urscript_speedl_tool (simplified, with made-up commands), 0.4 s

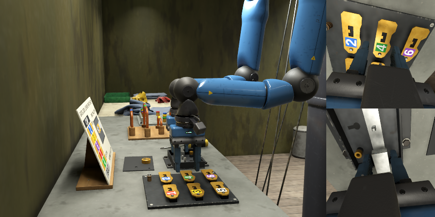R 57 322 1170, 0 100 0, -99 0 -11, 39. L 66 304 905, 0 100 0, 99 0 13, 46. Base. Camera 356, 0 14 99, 100 1 0

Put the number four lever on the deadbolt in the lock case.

right: speedl(in_tool([-0.019, 0.132, -0.088, -0.01, 0.00, 0.00]), a=5)
right: rq_move(123)
left: speedl(in_tool([0.002, 0.009, 0.051, 0.00, 0.00, 0.02]), a=5)
left: rq_move(139)
set_base([0.000, 0.000, 0.000])
